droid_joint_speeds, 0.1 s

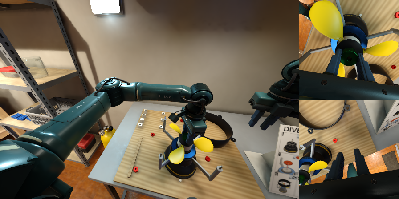R joints 96 46 -81 87 -86 103 48, 509 -259 295, 0 0 -100, -10 -99 0, 24. L joints 90 12 -87 92 -90 93 -164, 428 -20 213, 0 0 -100, 90 44 0, 32. Torso joints 431. Base. Camera 113 32 580, 79 30 -54, 35 -94 0

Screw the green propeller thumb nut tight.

[0.00, 0.00, 0.00, 0.00, 0.00, 0.00, 0.00, 0.78, 0.00, 0.00, 0.00, 0.00, 0.00, 0.00, 0.16, 0.60, 0.000, 0.000, 0.000, 0.00]
